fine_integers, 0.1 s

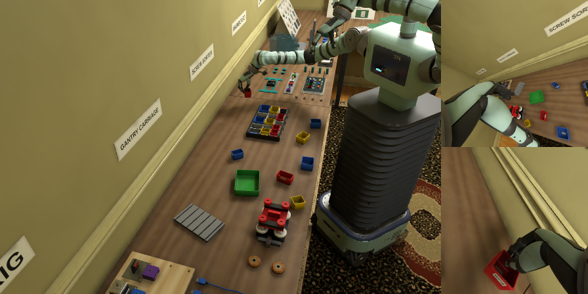R 480 -572 101, 0 0 -100, 95 -30 0, 0, tips 13 34 104, 20 45 105, 5 44 105. L 468 -10 514, 0 1 -100, -100 0 0, 81, tips 13 10 103, 18 -89 104, 3 -90 105. Base. Camera 1332 927 985, -33 -73 -59, -89 45 -4
48029,-57196,10068,25287,18617,-34,0,1279,3355,10436,1999,4521,10514,536,4421,10514,46819,-974,51380,-22222,22188,101,8060,1270,1031,10332,1782,-8904,10426,344,-8953,10525,0,0,0

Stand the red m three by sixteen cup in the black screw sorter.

47585,-53865,10069,22250,22245,68,0,1380,4475,10045,1896,4089,10301,525,3927,10294,46840,-962,51375,-22217,22183,94,8060,1270,1031,10332,1782,-8903,10426,344,-8953,10525,-10,-7,-2
